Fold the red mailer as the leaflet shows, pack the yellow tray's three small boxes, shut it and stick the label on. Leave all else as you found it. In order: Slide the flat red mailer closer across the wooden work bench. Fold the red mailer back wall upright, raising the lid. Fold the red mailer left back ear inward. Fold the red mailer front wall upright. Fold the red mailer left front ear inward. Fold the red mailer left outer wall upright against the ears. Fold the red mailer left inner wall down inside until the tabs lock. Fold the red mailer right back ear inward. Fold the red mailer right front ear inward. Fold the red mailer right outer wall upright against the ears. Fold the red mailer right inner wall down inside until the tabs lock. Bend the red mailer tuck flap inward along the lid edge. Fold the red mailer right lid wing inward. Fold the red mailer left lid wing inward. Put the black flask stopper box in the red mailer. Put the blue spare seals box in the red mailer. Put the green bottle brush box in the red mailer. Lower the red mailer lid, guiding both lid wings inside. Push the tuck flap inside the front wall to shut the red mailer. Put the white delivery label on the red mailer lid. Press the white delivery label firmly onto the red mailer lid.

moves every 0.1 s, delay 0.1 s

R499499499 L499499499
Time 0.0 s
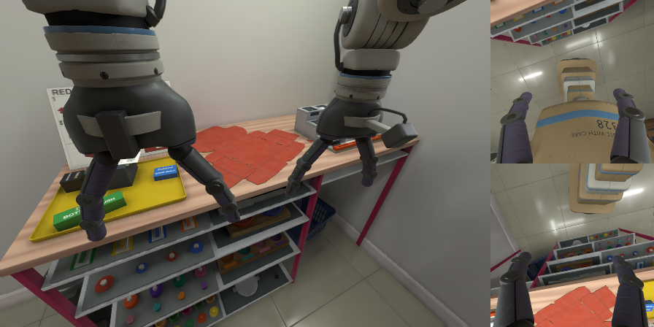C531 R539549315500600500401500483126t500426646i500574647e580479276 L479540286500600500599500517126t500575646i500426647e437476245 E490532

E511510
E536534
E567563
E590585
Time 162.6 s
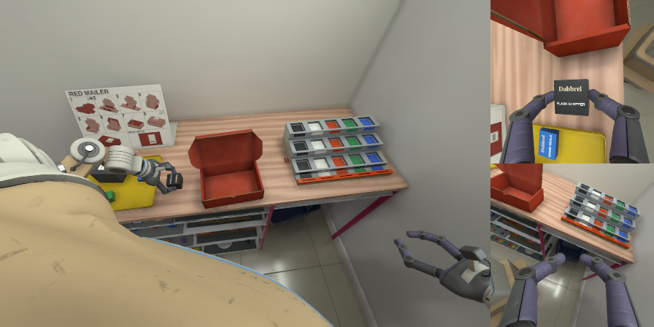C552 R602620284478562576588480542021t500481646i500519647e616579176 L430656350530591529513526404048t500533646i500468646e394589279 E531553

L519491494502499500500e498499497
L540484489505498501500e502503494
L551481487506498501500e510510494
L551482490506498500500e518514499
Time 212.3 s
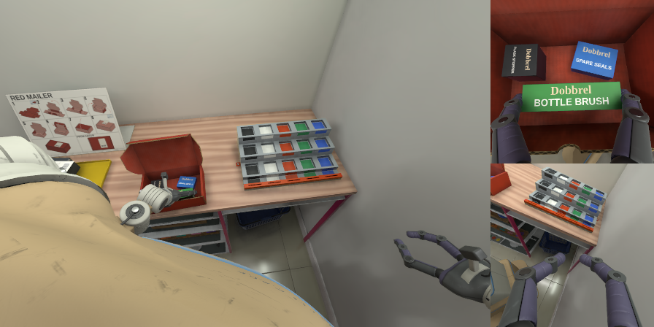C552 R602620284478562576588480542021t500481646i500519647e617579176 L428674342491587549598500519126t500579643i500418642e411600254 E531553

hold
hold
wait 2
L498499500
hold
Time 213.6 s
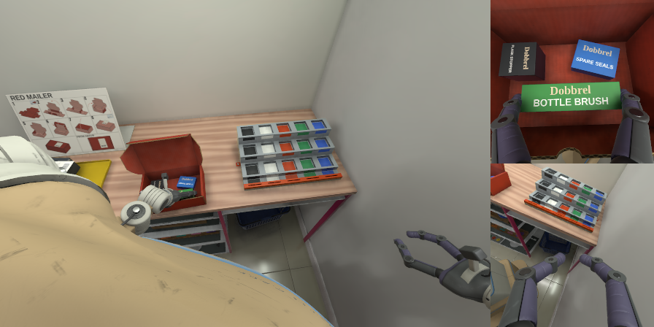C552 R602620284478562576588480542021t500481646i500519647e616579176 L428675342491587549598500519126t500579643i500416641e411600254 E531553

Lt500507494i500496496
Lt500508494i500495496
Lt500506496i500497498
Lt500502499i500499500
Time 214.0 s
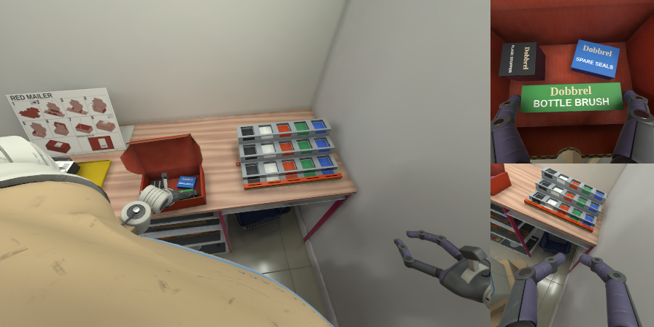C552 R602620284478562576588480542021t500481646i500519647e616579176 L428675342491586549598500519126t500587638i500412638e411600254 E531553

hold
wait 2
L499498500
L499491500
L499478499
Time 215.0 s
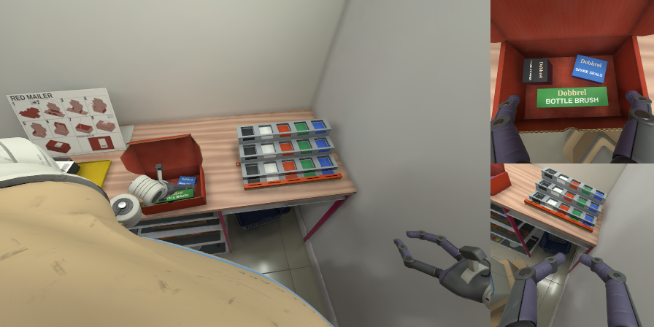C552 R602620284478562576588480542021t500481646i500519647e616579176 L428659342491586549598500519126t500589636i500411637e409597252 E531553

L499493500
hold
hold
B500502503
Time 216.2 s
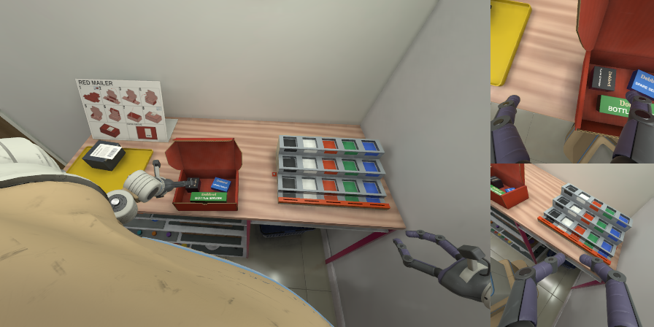C552 R602620284478562576588480542021t500481646i500519647e616579172 L427656343491587549598500519126t500589636i500411637e411598251 E531553

B506549580
B506547577
B506545574
B506541568
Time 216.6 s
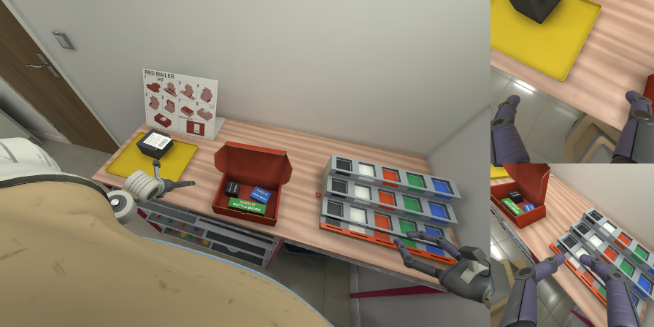C552 R602620283478562576588480542021t500481646i500519647e617579171 L428656342491587549598500519126t500589636i500411637e412598250 E531553

B506538562
B505531552
B504524539
L501498498 B502517527
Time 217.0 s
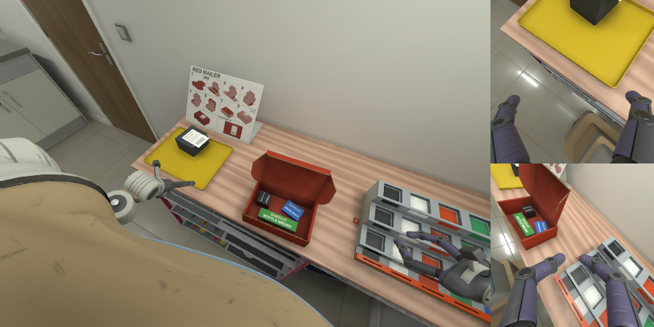C552 R602620283478562576588480542021t500481646i500519647e617579172 L428657342491587549598499519126t500589636i500411637e411598250 E531553

B501509515
hold
hold
hold
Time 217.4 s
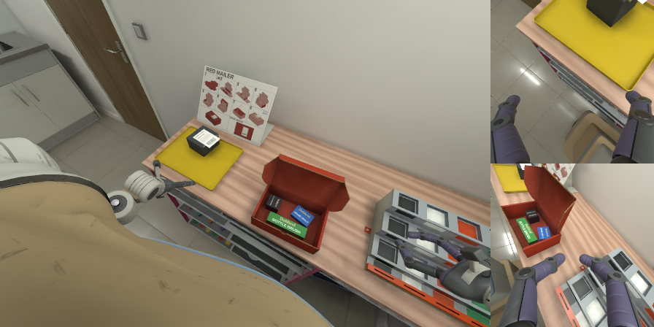C552 R603620283478562576588480542021t500481646i500519647e617579175 L428656342491587549598500519126t500589636i500411637e410597250 E531553

hold
hold
hold
hold
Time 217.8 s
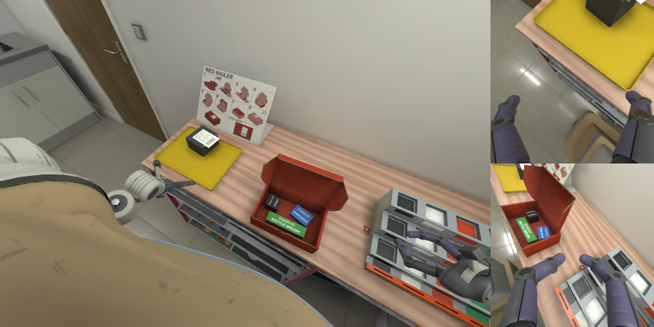C552 R602620284478562576588480542021t500481646i500519647e616579176 L428656343491587549598500519126t500589636i500411637e409598251 E531553

hold
hold
Le491496505
Le476490512
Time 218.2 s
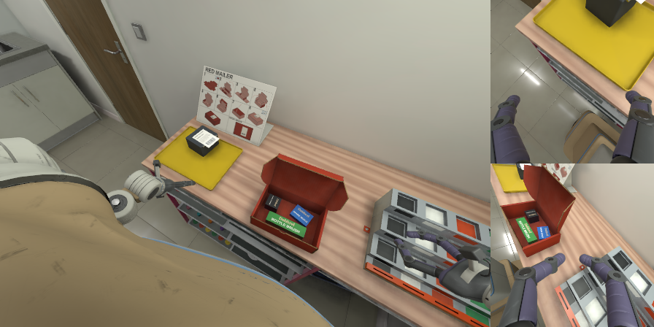C552 R602620284478562576588480542021t500481646i500519647e616579176 L428656343491587549598500519126t500589636i500411637e409598251 E531553

Le467485519
Le467482523
Le470481525
Le473480527
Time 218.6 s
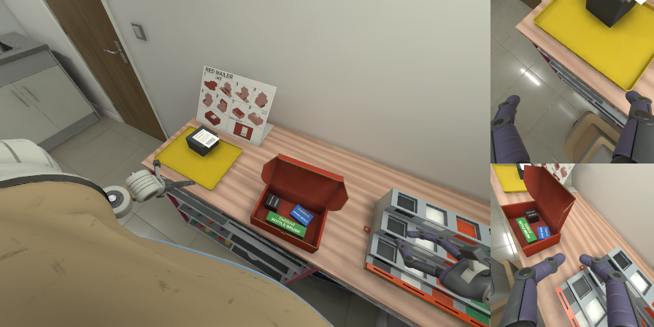C552 R602620284478562576588480542021t500481646i500519647e617579176 L428656343490586549598500519126t500589636i500411637e398592258 E531553

L500499499e476480528
Le485485521
hold
hold
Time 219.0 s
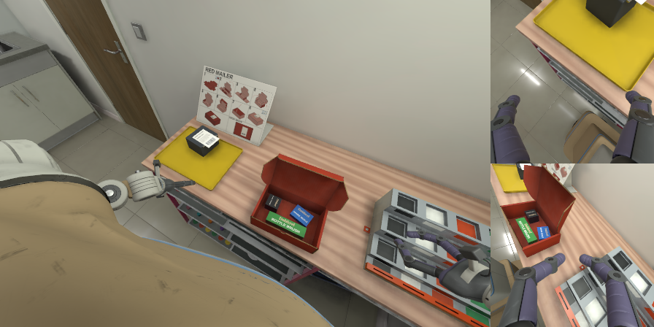C552 R602620284478562576588480542021t500481646i500519647e617579176 L428656343490586549598500519126t500589636i500411637e388584268 E531553

hold
hold
R498499504500497497500t500495500i500505500 L509496501501507503500t500497503i500506504e499500506
R496500509500494494500t500483500i500517500 L518492503503514506500t500490507i500513508e497497515
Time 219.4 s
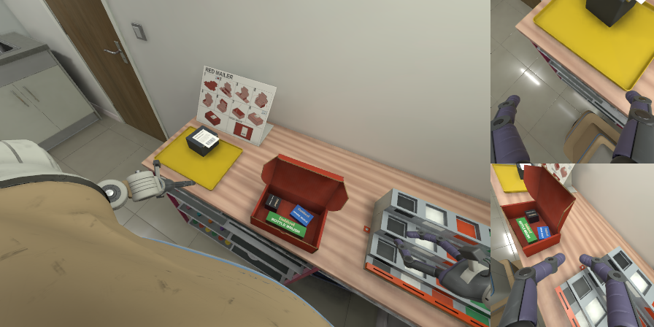C552 R602620284478562576588479542022t500481646i500519647e616579176 L428656343491586549598500518126t500589637i500411638e387584269 E531553

R496500511499493493500t500472500i500528500 L522491504504517507500t500489507i500513508e496494522
R496500511499493493500t500471500i500529500 L521491505503518507500t500488507i500512506e497493525
R495500510500493493500 L521491504503518507500t500490504i500512503
R495500510500493493500 L521490503504518507500i500511501
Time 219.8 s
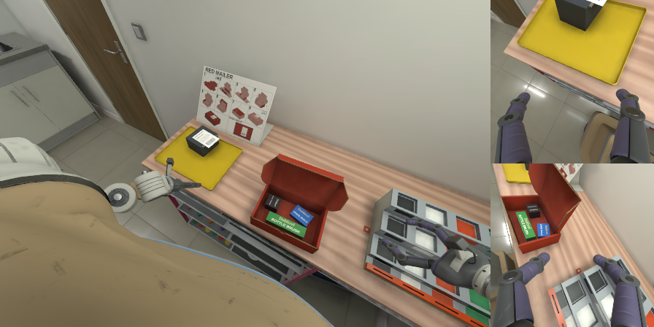C552 R601621289477564573581471551077t500452646i500546647e618580182 L437653345495583555599510494126t500577645i500425646e386582277 E531553

R495500510499493493500 L521490503504517507500t500494501i500513501
R496499510499493494500 L521491503503517506500t500495500i500512500
R496500510499493493500 L522491503503518507500t500493500i500512500
R496500510500493493500i500501500 L522490503503518507500t500490500i500505500
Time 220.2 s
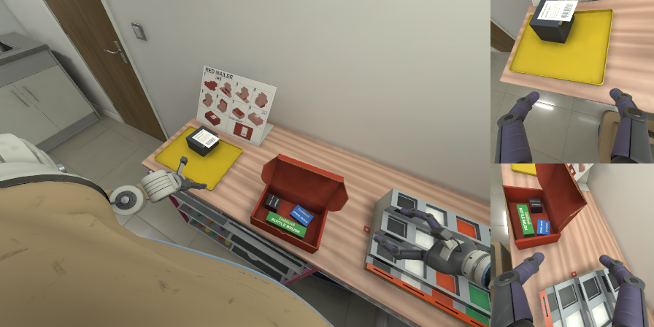C552 R599621293476567570573465558089t500447646i500552647e619581190 L446650346500581559594520473114t500569646i500438647e388581285 E531553

R496500510500493493500 L522490504504517507500t500491500i500505500
R495500510500493493500 L522490504504517507500t500491500
R495500510499493493500 L521491503503517507500t500498500i500502500
R495499510499493493500 L522491503503518507500t500495501i500516500
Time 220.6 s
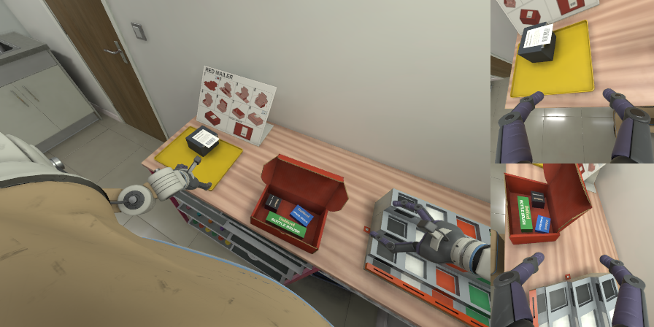C552 R597622298476570567562457566089t500447646i500553647e619582197 L456646349508578562580532449094t500557647i500446647e391583291 E531553

R495499510499493493500 L521490504503518506500t500500499i500501500e504498513
R495500510500493494500 L521490503503518506500t500497499e503497513
R495500510500493493500 L522490502503518507500i500493500e505498512
R495500509500493493500 L522491502503517507500
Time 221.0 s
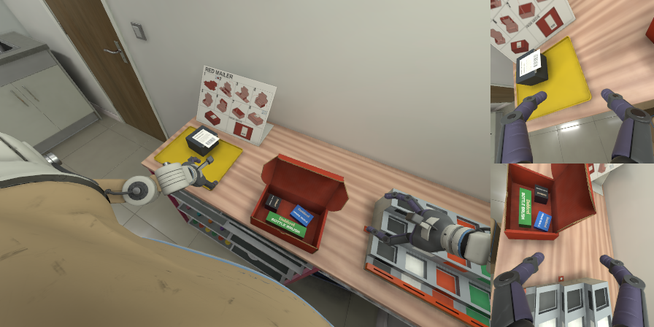C552 R595622302476573564550453573089t500447646i500553647e619581204 L465642351516576562560542432088t500554646i500450647e393582296 E531553

R495499509499493493500 L522491503503517506500
R494499509499493493500 L522491503503518506500
R495499509500493493500 L521491503503518506500
R495500509500493494500 L521491503503517507500
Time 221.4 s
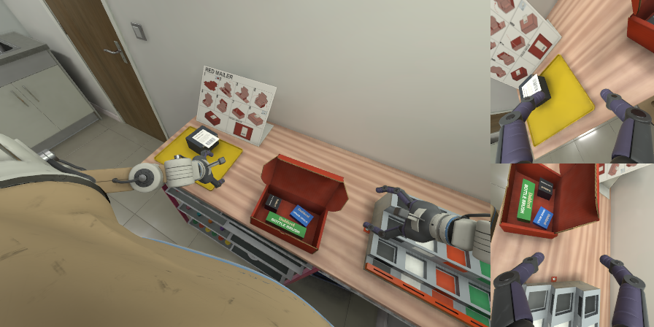C552 R593623307477576561537449578089t500447646i500553647e618580211 L475639353524576561537551422089t500554646i500447647e395583299 E531553

R495500509500493494500 L522491502503517507500
R495499509499493493500 L522491503503518507500
R495499509499493493500 L522491503503518507500
R494500509500493493500 L521491504503518507500e519502518
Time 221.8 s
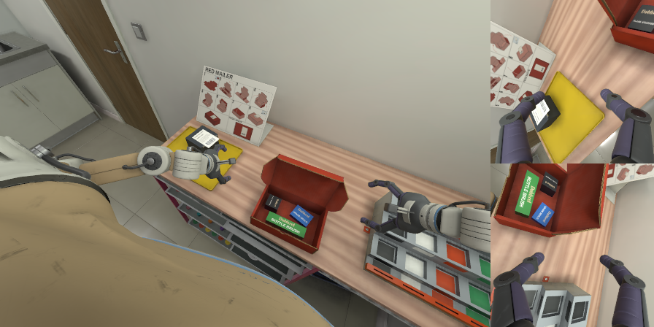C552 R591624311478579558523447581089t500447646i500553647e617579218 L484635355532575557511557419090t500554646i500447647e400585304 E531553

R494500509500493493500 L521491504503518507500
R495499509500493493500 L521491503503518507500
R495500508499493493500 L521490504503517507500
R494499508500493493500 L521491504503517507500
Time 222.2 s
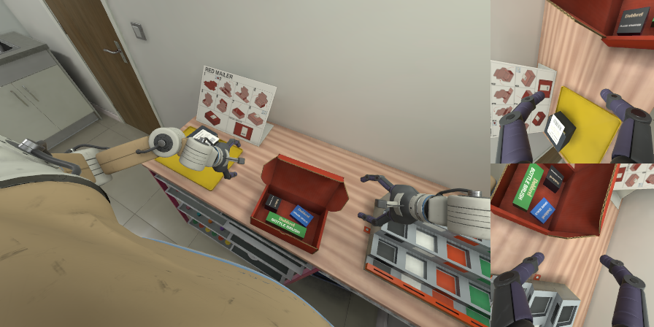C552 R589624315480581556509445583089t500447646i500553647e616577224 L494631357538576552484561422090t500554646i500447647e408585310 E531553

R495499509500494493500 L522491503503517507500
R495500509500494493500 L522491503503518507500
R494500508499493493500 L522492502502518507500
R494499508499493493500 L521494501503517507500
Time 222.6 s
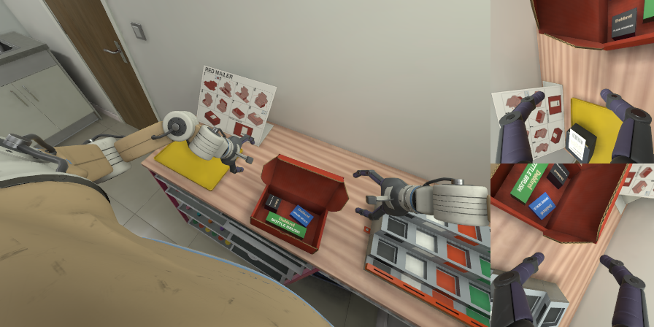C552 R587625319483583553496445584089t500447646i500553647e614576230 L503628359543578546459562433090t500554646i500447647e417584317 E531553

R494499509500493493500 L521495500503517507500
R495500509500493493500 L521496499503517507500
R495499509500493493500 L522497498503518508500
R495499508499493493500 L522497498504518507500
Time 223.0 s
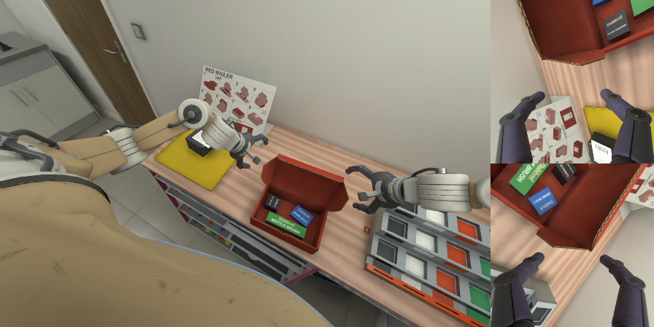C552 R585625324486585551481447583089t500447646i500553647e611573236 L512627359545581538438559448090t500554646i500447647e427582323 E531553

R494499508499493494500 L521497497503517507500
R494500509500493493500 L521497497503517507500
R494500509500493493500 L522497497503518507500
R495499508500493493500 L522497497503518507500
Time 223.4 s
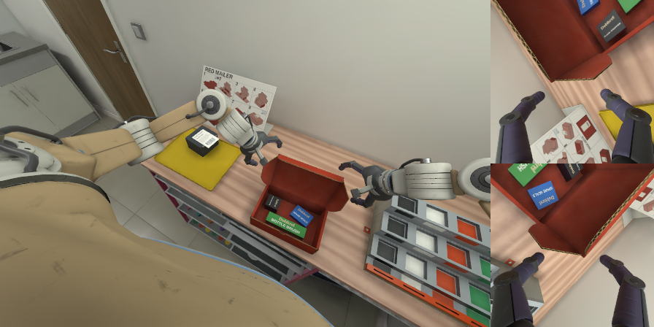C552 R582626328490587549468450581089t500447646i500553647e608571242 L521627358545584530421553469090t500554646i500447647e437579327 E531553

R495499508500493493500 L521497498504517507500
R495499508500494494500 L520497498503516506500
R497499504500496496500 L512498498502510504500
R498499500
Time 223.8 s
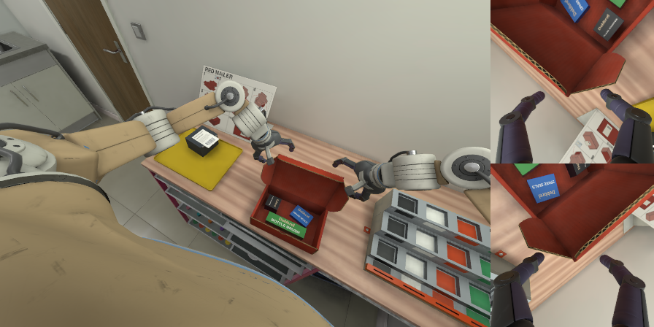C552 R580626332493587548456454577089t500447646i500553647e605568247 L530626358543587523412546492090t500554646i500447647e447575330 E531553

R499498498 L499498498
hold
hold
hold
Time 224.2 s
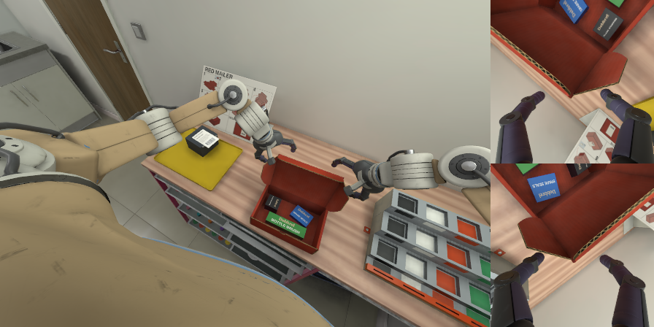C552 R580626332493588548455455577089t500447646i500553647e604568247 L530626358543587523411546493090t500554646i500447647e448574330 E531553

R490501497500500498500 L504501490501500502500
R481503496499500496500 L509503481503500503500e514498499
R475505495499500494500 L512504476504499504500
R476505494500500494500 L510504477504499503500
